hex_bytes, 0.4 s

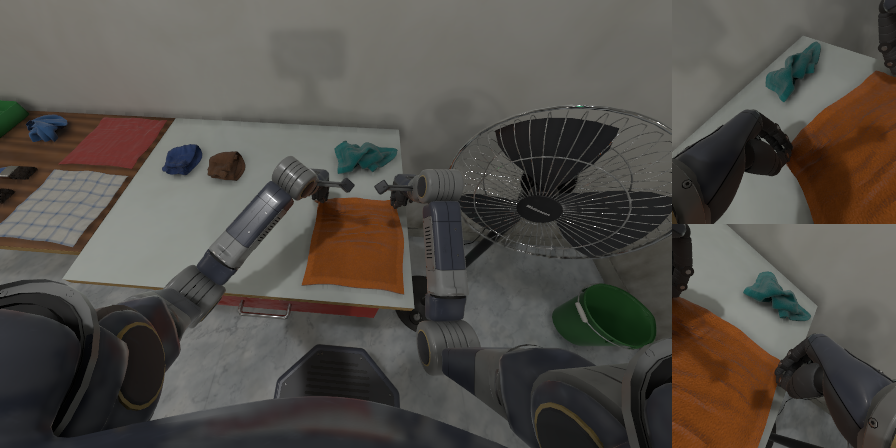R 172 571 438, -5 100 1, -1 -1 100, 0, tips 15 44 123, 21 53 125, 4 52 124, -13 51 121, -28 52 110. L -39 571 455, 5 100 0, -16 1 -99, 0, tips 16 -47 121, 21 -55 125, 4 -56 125, -13 -52 121, -28 -54 109. Base. Head 5 57. Camera 1431, 0 84 54, 100 0 0

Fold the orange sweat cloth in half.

800802803800800800FFB7EF73484580D8898257FE85F81C80083F80D7F383F8007F67EE815800800800FFF800800800800800800800800800800800800800800800800800800800800
